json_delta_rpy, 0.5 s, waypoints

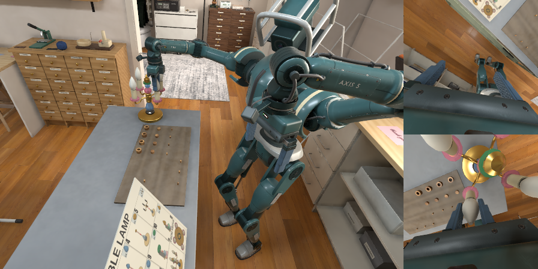R 450 -402 227, 0 0 -100, -53 -85 0, 34. L 370 348 402, 0 0 -100, 0 -100 0, 110. Base. Camera 688 653 763, -34 -71 -62, -92 40 5

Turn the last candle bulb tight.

{"right": {"position": {"x": 0.3, "y": -0.5, "z": -0.2}, "rotation": {"roll": 0.1, "pitch": 0.1, "yaw": -61.8}, "grip": 0.27}, "left": {"position": {"x": 0.0, "y": 0.2, "z": -0.5}}, "base": {"forward": 0.0, "left": 0.1, "turn_left": 0.0}}
